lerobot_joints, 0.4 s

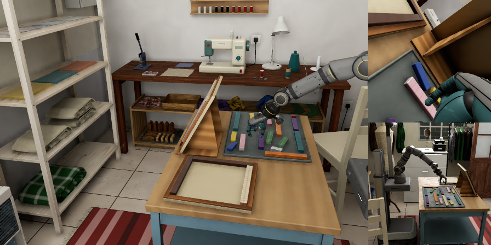R joints 20 25 0 102 -1 18 -21, 524 -168 70, -6 -22 -97, 100 -4 -5, 17, tips 13 19 104, 13 60 105, 5 36 62. Torso joints 468. Base. Camera 536 1145 702, 21 -89 -40, -98 -21 -3
{"j1.pos": 19.8, "j2.pos": 25.4, "j3.pos": 0.4, "j4.pos": 101.7, "j5.pos": -1.4, "j6.pos": 17.9, "j7.pos": -20.7, "grip.pos": 21, "thumb_x.pos": 12.5, "thumb_y.pos": 18.7, "thumb_z.pos": 104.2, "index_x.pos": 12.5, "index_y.pos": 60.0, "index_z.pos": 105.3, "middle_x.pos": 5.4, "middle_y.pos": 36.4, "middle_z.pos": 62.1, "t1.pos": 468.3, "forward.pos": 0.0, "left.pos": 0.0, "turn_left.pos": 0.0}

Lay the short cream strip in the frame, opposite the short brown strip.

{"j1.pos": 41.2, "j2.pos": 32.6, "j3.pos": 10.1, "j4.pos": 92.2, "j5.pos": 3.4, "j6.pos": 17.6, "j7.pos": -42.5, "grip.pos": 21, "thumb_x.pos": 12.7, "thumb_y.pos": 18.7, "thumb_z.pos": 104.2, "index_x.pos": 12.4, "index_y.pos": 59.5, "index_z.pos": 105.3, "middle_x.pos": 5.2, "middle_y.pos": 36.8, "middle_z.pos": 61.5, "t1.pos": 468.3, "forward.pos": 0.1, "left.pos": -0.1, "turn_left.pos": 0.0}
